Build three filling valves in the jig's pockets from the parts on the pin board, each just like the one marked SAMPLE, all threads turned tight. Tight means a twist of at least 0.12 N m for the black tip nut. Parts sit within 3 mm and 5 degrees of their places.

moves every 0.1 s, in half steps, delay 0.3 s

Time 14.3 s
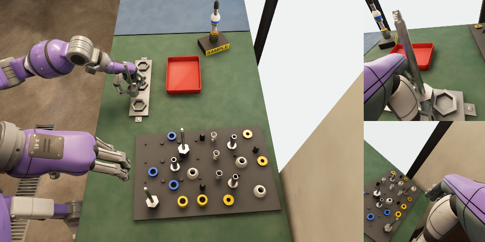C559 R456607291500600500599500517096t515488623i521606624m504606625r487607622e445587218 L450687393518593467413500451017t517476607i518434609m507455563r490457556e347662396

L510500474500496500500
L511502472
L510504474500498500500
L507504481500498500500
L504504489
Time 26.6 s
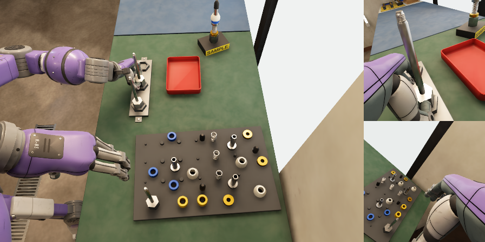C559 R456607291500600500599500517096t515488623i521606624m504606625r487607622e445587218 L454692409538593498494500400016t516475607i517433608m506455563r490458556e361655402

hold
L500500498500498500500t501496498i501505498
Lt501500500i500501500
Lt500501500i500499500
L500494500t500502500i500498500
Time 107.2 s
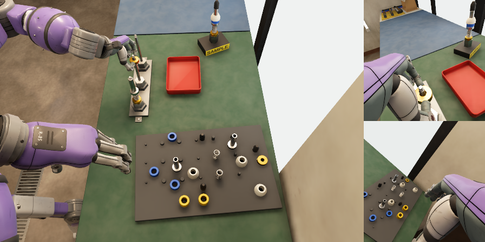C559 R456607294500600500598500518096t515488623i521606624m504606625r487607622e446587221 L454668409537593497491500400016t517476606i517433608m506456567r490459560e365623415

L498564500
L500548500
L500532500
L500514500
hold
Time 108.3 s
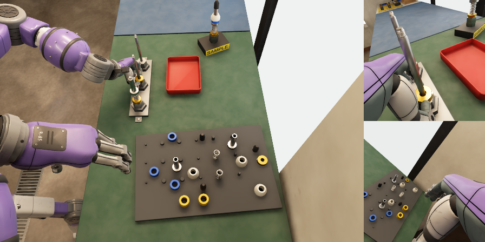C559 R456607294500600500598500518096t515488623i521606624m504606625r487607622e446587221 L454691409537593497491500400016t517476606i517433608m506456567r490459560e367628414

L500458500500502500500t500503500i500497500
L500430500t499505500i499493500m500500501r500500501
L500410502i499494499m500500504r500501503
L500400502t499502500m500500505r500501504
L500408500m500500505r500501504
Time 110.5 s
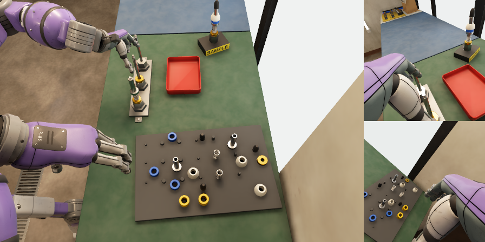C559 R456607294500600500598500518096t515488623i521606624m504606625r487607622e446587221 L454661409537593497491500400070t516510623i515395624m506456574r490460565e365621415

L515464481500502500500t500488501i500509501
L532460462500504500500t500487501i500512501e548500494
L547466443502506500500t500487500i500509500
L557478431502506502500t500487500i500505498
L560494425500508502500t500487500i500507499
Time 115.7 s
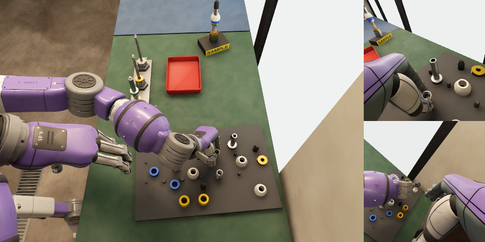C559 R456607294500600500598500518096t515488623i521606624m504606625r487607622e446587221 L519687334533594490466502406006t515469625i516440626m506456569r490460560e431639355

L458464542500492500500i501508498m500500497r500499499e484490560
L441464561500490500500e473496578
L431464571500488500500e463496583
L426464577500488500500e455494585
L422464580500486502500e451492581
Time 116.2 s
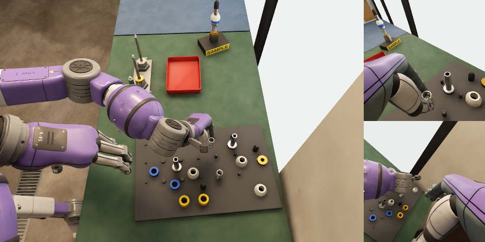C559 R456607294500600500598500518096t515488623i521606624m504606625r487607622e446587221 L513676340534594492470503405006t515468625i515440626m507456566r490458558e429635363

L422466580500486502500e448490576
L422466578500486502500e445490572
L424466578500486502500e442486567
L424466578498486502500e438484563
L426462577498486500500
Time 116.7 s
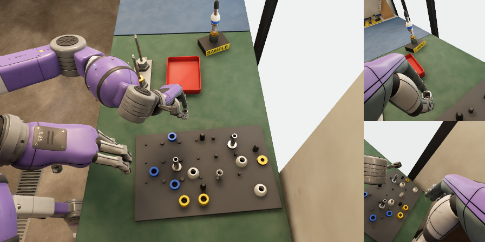C559 R456607294500600500598500518096t515488623i521606624m504606625r487607622e446587221 L493666360535594496481503402005t515468625i515440626m507456565r490458557e418633385

L424462578500486502500
L424460576500488502500e430466552
L424460578500488502500e424456551
L426460577500486500500e420460544
L426464575500486500500
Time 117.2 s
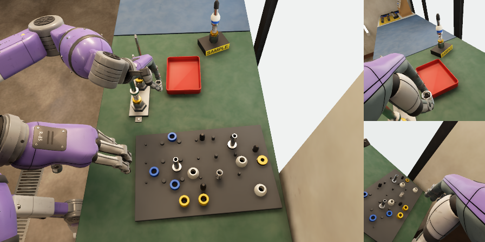C559 R456607294500600500598500518096t515488623i521606624m504606625r487607622e446587221 L473657380535594500493503400005t515468625i515440626m507456565r490458557e401629401

L429470573500488502500
L432480568500488502500
L445488556500490502500
L464496537500494500500
L481500521500496500500
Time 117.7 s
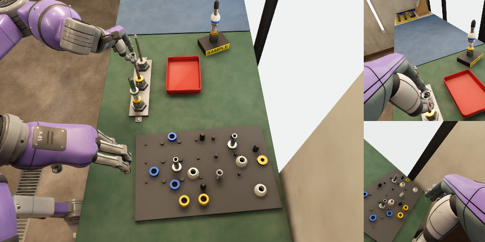C559 R456607294500600500598500518096t515488623i521606624m504606625r487607622e446587221 L454647400534594504504503400005t515468625i515440626m507456565r490458557e379620412

L490500512
hold
hold
hold
L508500501
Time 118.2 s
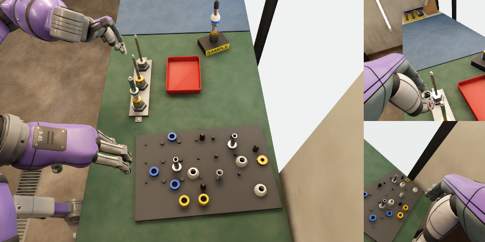C559 R456607294500600500598500518096t515488623i521606624m504606625r487607622e446587221 L446646408534594505509503400005t515468625i515440626m507456565r490458557e368618415

L516500501
L523502504
L525504506
L523504502
L516504501
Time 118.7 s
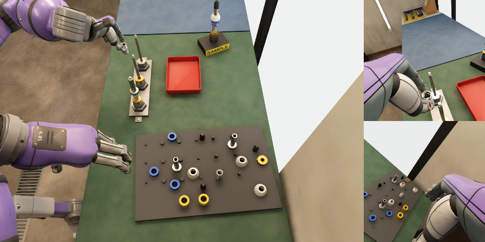C559 R456607294500600500598500518096t515488623i521606624m504606625r487607622e446587221 L449646408534594505509503400005t515468625i515440626m507456565r490458557e369618415

L508510501
L502518500
L500520500
L500522500
L500528500
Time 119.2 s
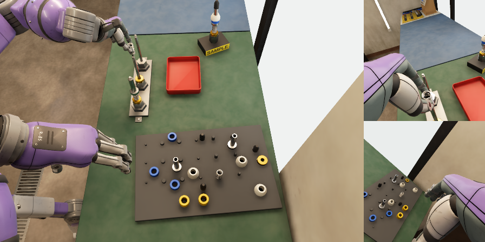C559 R456607294500600500598500518096t515488623i521606624m504606625r487607622e446587221 L453649409534594505509503400005t515468625i515440626m507456565r490458557e373619414

L500534500
L498548500
L500562500e492508501
L500570500
L500568500
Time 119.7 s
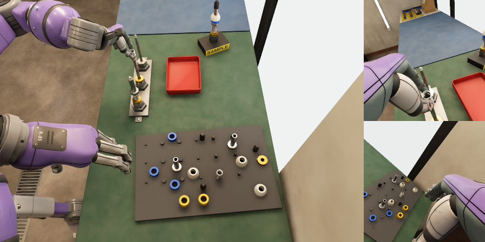C559 R456607294500600500598500518096t515488623i521606624m504606625r487607622e446587221 L453656409534594505509503400005t515468625i515440626m507456565r490458557e372621414

L498566500
L500558500
L500542500
L500528500
L500512500
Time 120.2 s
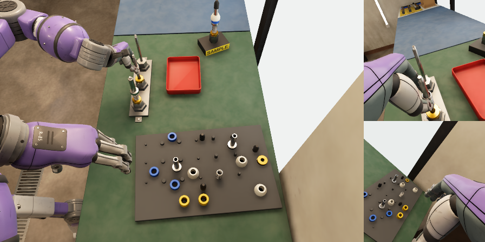C559 R456607294500600500598500518096t515488623i521606624m504606625r487607622e446587221 L453674409534594505509503400005t515468625i515440626m507456565r490458557e371625414

L500504500
hold
hold
L500500500500498500500t501495499i501505499
Lt499500500i500501500
Lt500501500i500499500
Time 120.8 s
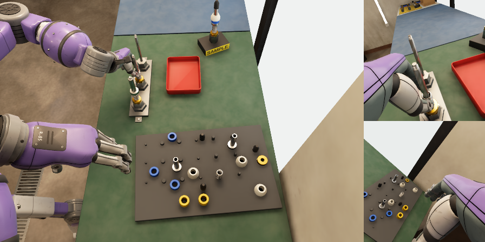C559 R456607294500600500598500518096t515488623i521606624m504606625r487607622e446587221 L453679409534594505509503400005t515468625i515440626m507456565r490458557e371627413

L500496500t500502500i500498500
L500480500t500502500
L500458500t500503500i499497500
L500430500t500507499i499492499m500501503r500501503
L500414500500502500500t500505499m500501505r500501505
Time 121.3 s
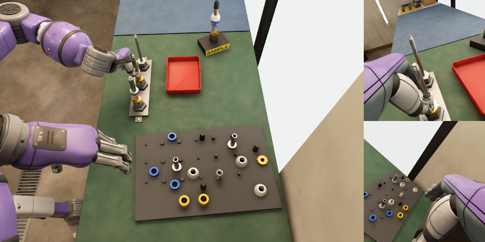C559 R456607294500600500598500518096t515488623i521606624m504606625r487607622e446587221 L453677409534594506510503400009t515471625i516438626m507456565r490458557e371626413

L500414500t500503500m500500504r500501506
L502432498i500499500m500500502r500501505e508476501
L509450492500502500500m500500502e518484497
L522466484500504500500r500500502
L541484467500510500500m500500502
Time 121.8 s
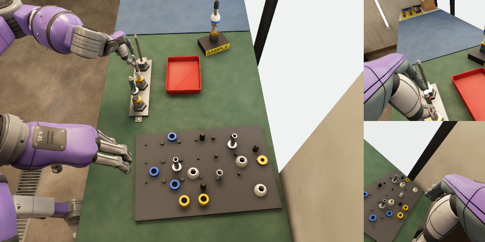C559 R456607294500600500598500518096t515488623i521606624m504606625r487607622e446587221 L453659409534594505509503400018t515476624i515430625m507457569r490459563e371623414

L562492449500514500500m500500502r500500501
L577502438500518500500m500500502
L584510433500520500500m499500502
L584518431500520500500m499500502e577512465
L584520431500520500500m500499502e573510461
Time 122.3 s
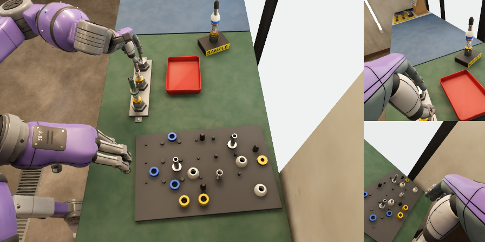C559 R456607294500600500598500518096t515488623i521606624m504606625r487607622e446587221 L463653400534594503501502400018t515476625i515430625m507457572r490460566e381622412

L584524431500522498500e570512458
L582526433500520498500e563514455
L580528436500520498500e563514451
L580530436502520498500e560512447
L580534434500520500500e557512444
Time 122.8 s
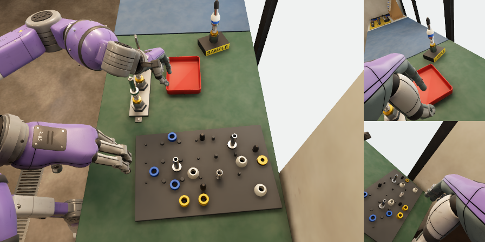C559 R456607294500600500598500518096t515488623i521606624m504606625r487607622e446587221 L485658382534594496482502402018t515476625i515430625m507457574r490460566e401626402

L584532433500520498500
L582532433500520498500
L580534436500518498500
L576532436500518498500
L570530444500518498500
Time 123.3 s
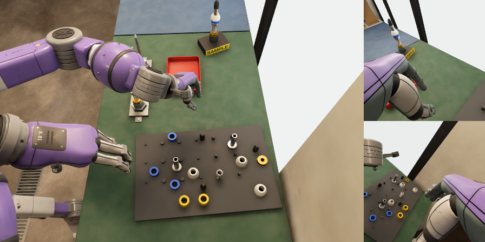C559 R456607294500600500598500518096t515488623i521606624m504606625r487607622e446587221 L507666365532594490465502406018t515476625i515430625m507456574r490460566e417629387

L554520458500514498500
L538514471500508500500
L522508484500504500500
L511506492500502498500
hold
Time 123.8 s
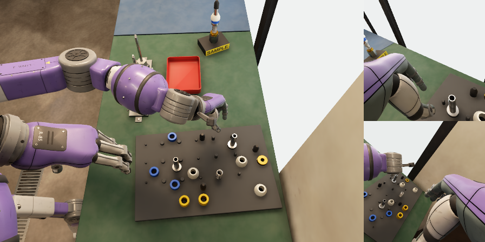C559 R456607294500600500598500518096t515488623i521606624m504606625r487607622e446587221 L524673350531594485452502413018t515476625i515430625m507456574r490460566e428631369

hold
L500500500
hold
L502502498
L511508492
L522520484
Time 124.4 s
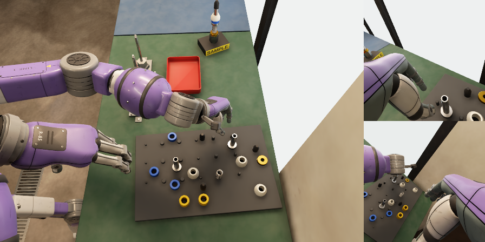C559 R456607294500600500598500518096t515488623i521606624m504606625r487607622e446587221 L526674348531594485450503413018t515476625i515430625m507456574r490460566e429631365

L529532479
L529540479
L520544486
L509544494
L504536499
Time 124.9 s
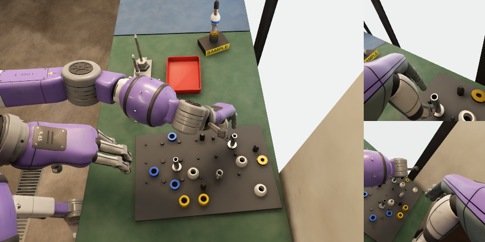C559 R456607294500600500598500518096t515488623i521606624m504606625r487607622e446587221 L531679345531594485450502413018t515476625i515430625m507456574r490460566e432632359

L500526502
L500514500
hold
hold
L500500500
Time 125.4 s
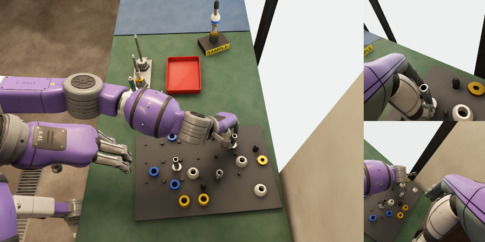C559 R456607294500600500598500518096t515488623i521606624m504606625r487607622e446587221 L533688344531594485451502413018t515476625i515430625m507456574r490460566e433635350

Lt500496500i500503500
Lt500494500i500505500
Lt500494500i500506500
Lt500494500i500506500
Lt500495500i500506500
Lt500495500i501506500
Lt500495500
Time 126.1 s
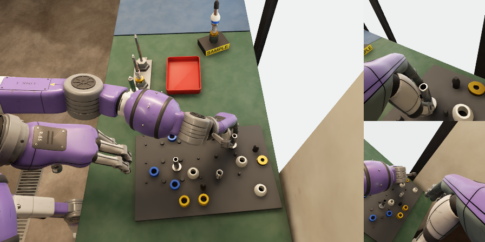C559 R456607294500600500598500518096t515488623i521606624m504606625r487607622e446587221 L533688344531594485451502413011t515471625i515434626m507456574r490460566e433635350

Lt500497499
Lt501492497i501508497m500500498r500500499
Lt501487495i502513495m500500497r500500497
Lt501485495i502515495m500500497
L500496500t502485495m500500497r500500497
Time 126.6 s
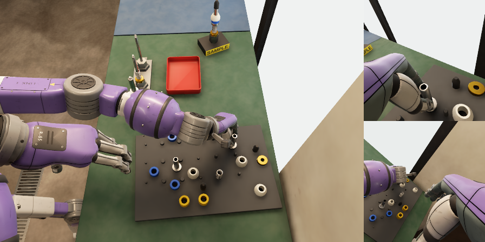C559 R456607294500600500598500518096t515488623i521606624m504606625r487607622e446587221 L533688344531594485451502413004t515467625i516439626m507456574r490460566e433635350

L500492500m500500497r500500497
L500476500m500500497e502482510
L498462500t502486496m500500497r500500497e503478518
L493458505
L480464514500496502500m500500497r500499497
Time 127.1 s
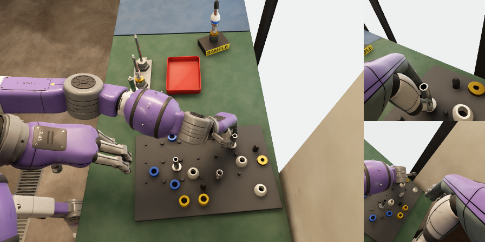C559 R456607294500600500598500518096t515488623i521606624m504606625r487607622e446587221 L533688344531594485451502413002t514466624i516440626m507456570r490460562e433635350

L459460531500492500500
L439460547500488500500m500500497r500499498
L423460558500484500500
L417458561500484502500t503486495m500499498r500499499e455490593
L411458564500482502500e450486590
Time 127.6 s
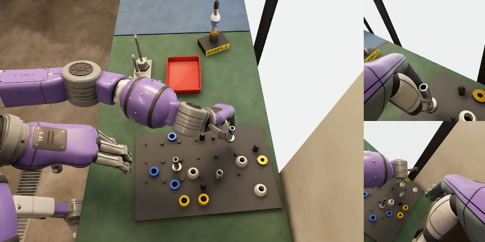C559 R456607294500600500598500518096t515488623i521606624m504606625r487607622e446587221 L529678347532594486453503412003t514466624i516441626m507456566r490459558e431632361

L409458564498482502500
L411460564498482502500
L412460566500482502500
L411460564500482502500
L413460563500482500500e439480557
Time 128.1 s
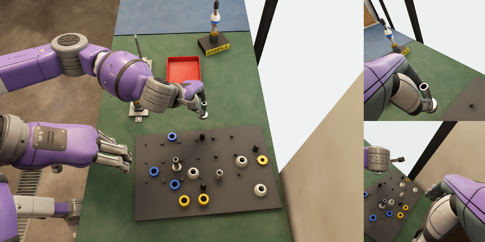C559 R456607294500600500598500518096t515488623i521606624m504606625r487607622e446587221 L507667363534594491467503406003t515466624i516440626m507455563r490458556e419630384

L413460563500482500500e436478553
L412458566500482502500e433480550
L411462564498482502500e431480546
L412462566498482502500e426476543
L412462566500482502500
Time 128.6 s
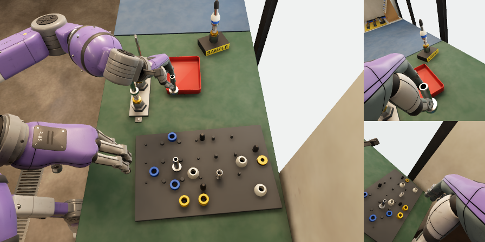C559 R456607294500600500598500518096t515488623i521606624m504606625r487607622e446587221 L484656380535594497482503402003t515466624i516440626m507455563r490458556e403626400

L411466564500482502500
L415476561500482502500
L419484560500482500500
L437492547500486500500
L457496532498492500500
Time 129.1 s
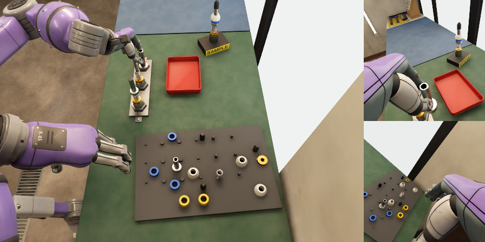C559 R456607294500600500598500518096t515488623i521606624m504606625r487607622e446587221 L461647396535594502498503400003t515466624i516440626m507455563r490458556e383621411

L475500518498496502500
L488500510500498502500
hold
hold
L500500500500498500500
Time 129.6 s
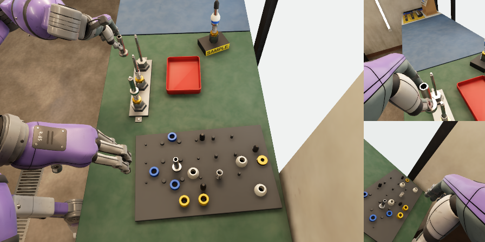C559 R456607294500600500598500518096t515488623i521606624m504606625r487607622e446587221 L446645408534594505508502400003t515466624i516440626m507455563r490458556e367617415

hold
hold
L508500501
L518500501
L527500502
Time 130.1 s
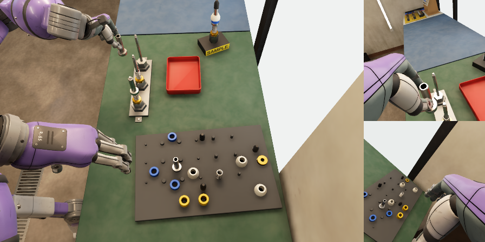C559 R456607294500600500598500518096t515488623i521606624m504606625r487607622e446587221 L445645408534594506509503400003t515466624i516440626m507455563r490458556e367617415

L531500503
L527502504
L519504503
L508510501
L502516500
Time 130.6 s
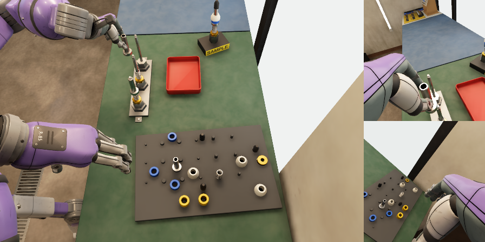C559 R456607294500600500598500518096t515488623i521606624m504606625r487607622e446587221 L450645408534594505509502400003t515466624i516440626m507455563r490458556e372618414

L500518500
L500520500
L500524500t501487496r500499499
L500528500
L498542500e490502502
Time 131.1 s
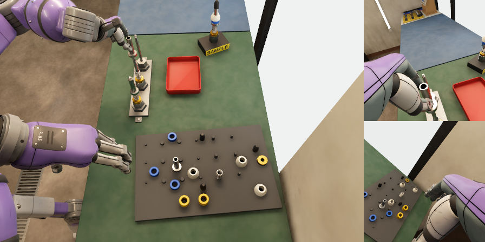C559 R456607294500600500598500518096t515488623i521606624m504606625r487607622e446587221 L453648409534594506509503400003t515466624i516440626m507455563r490458556e373620414

L500554500
L500556500
L500552500
L500538500
L500526500
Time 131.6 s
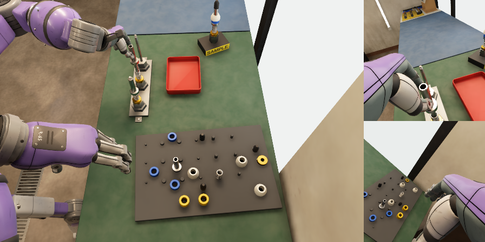C559 R456607294500600500598500518096t515488623i521606624m504606625r487607622e446587221 L453657409534594506509503400003t515466624i516441626m507455563r490457556e372621414

hold
L500502500
hold
hold
Lt501493498i501507498
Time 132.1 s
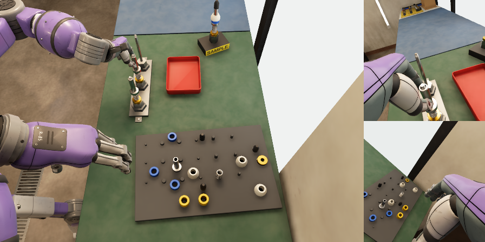C559 R456607294500600500598500518096t515488623i521606624m504606625r487607622e446587221 L453667409534594506509503400003t515466624i516441626m507455563r490457556e371624414

Lt501500500i500501500
Lt500501500i500499500
L500496500t500501500i500498500
L500478500t500501500i500498500
L500458500t500502500i499497500
L501444496500502500500t500508500i499492500m500502503r500502504
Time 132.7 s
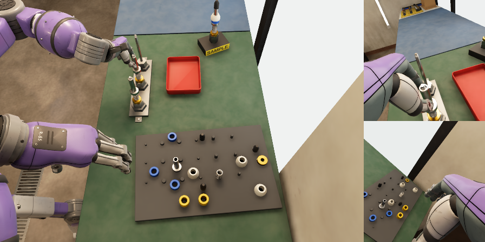C559 R456607294500600500598500518096t515488623i521606624m504606625r487607622e446587221 L453667409534594506509503400006t514468625i515440626m507455563r490457556e371624414

L506442487500504500500t501513499i500488499m500501503r500503506
L515454467500506500500t501510500m499501507r500503507
L526472447500510500500r500501506
L536494423498514500500m500500506r500500504e560506484
L543512408498516500500m500500504e569510478
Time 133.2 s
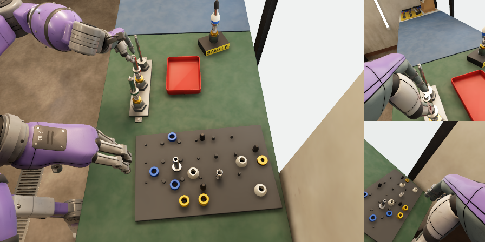C559 R456607294500600500598500518096t515488623i521606624m504606625r487607622e446587221 L453656408534594505508503400017t515475625i515431626m507456566r490459559e373622414

L546526401498518500500m500500503r500500501
L546536401498518500500r500500501
L543548408498518500500
L542554410498518500500
L540564414500516500500e554534458
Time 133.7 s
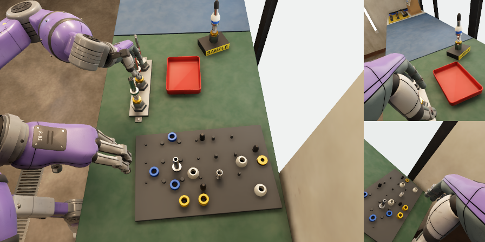C559 R456607294500600500598500518096t515488623i521606624m504606625r487607622e446587221 L464656385534594499494501400025t515481625i515426625m506457574r490460565e392626407

L536570423500514498500e546534460
L531576432498512498500e536536461
L525576443498510500500
L519562458498508500500
L512544474500506500500
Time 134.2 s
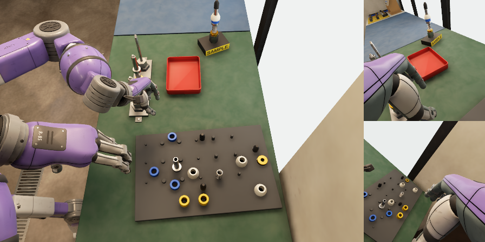C559 R456607294500600500598500518096t515488623i521606624m504606625r487607622e446587221 L474672362534594494480501402025t515481625i515426625m506456574r490460566e405635396

L506524487
L501514494
L502506498
hold
hold
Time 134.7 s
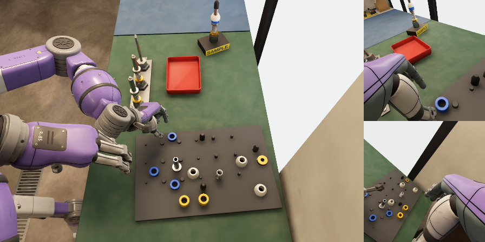C559 R456607294500600500598500518096t515488623i521606624m504606625r487607622e446587221 L478684354533594492475500403025t515481625i515426625m506456574r490460566e408641391

hold
L513510496
L527522491
L529534491
L521538494
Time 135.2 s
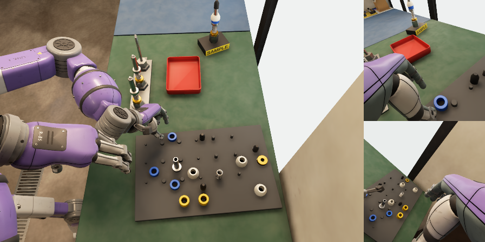C559 R456607294500600500598500518096t515488623i521606624m504606625r487607622e446587221 L478685354533594492475500403025t515481625i515426625m506456574r490460566e408641391

L510534498
L502526498e500504498
L500516500
hold
L500500500
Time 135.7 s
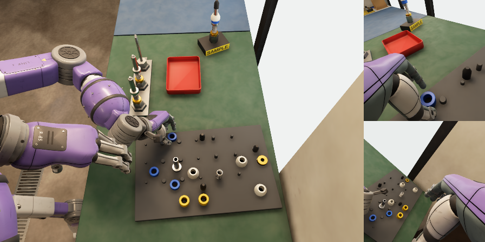C559 R456607294500600500598500518096t515488623i521606624m504606625r487607622e446587221 L484694352533594492475500403025t515481625i515426625m506456574r490460566e411645387

hold
Lt500496500i500502501
Lt500494500i500504501
Lt500494500i500505500
Lt500495500i500507500
Lt500495500i500507500
Lt500495500i500506500
